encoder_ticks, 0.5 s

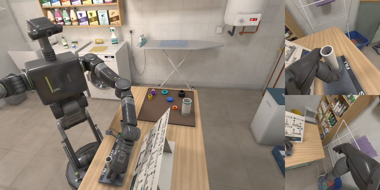R joints 112 43 -70 78 -103 97 -147, 545 -271 1318, 0 0 -100, 100 0 0, 96, tips 15 -12 123, 21 106 124, 4 106 125, -13 107 122, -28 104 102. L joints 75 13 -88 41 119 -51 -28, 602 20 893, -28 -26 -92, -69 72 1, 52, tips 19 -10 125, 24 -78 125, 5 -78 125, -10 -43 56, -22 -42 51. Torso joints 348. Base. Camera 1071 -82 1654, -68 46 -57, 59 80 -6
3326,2532,1255,2936,875,3153,372,96,15,-12,123,21,106,124,4,106,125,-13,107,122,-28,104,102,2896,2201,1042,2516,3403,1470,1731,52,19,-10,125,24,-78,125,5,-78,125,-10,-43,56,-22,-42,51,348,0,0,2048

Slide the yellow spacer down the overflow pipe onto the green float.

3327,2532,1255,2937,875,3153,372,96,15,-12,123,21,106,124,4,106,125,-13,107,122,-28,104,102,2969,2401,1001,2757,3370,1512,1898,63,16,-8,125,24,-86,125,6,-85,125,-10,-41,62,-22,-39,57,348,0,0,2048
